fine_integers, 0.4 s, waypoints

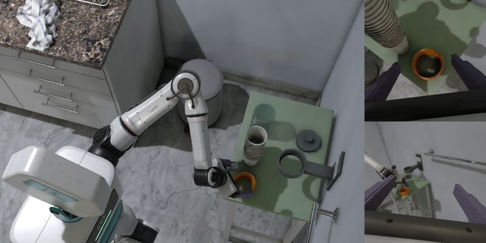R 359 -217 443, 54 81 -21, 76 -58 -27, 128. L 460 386 95, 37 44 -82, 76 -65 0, 112. Base. Camera 563 -213 1782, -21 39 -90, 91 40 -4
35887,-21742,44262,-18750,-6804,-12982,12800,46035,38567,9522,-25196,-11662,-7921,11200,0,0,0

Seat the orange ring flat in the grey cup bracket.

35903,-21755,44248,-18745,-6801,-12978,12800,47555,39883,4620,-25225,-11634,-7922,11200,-15,-1,1
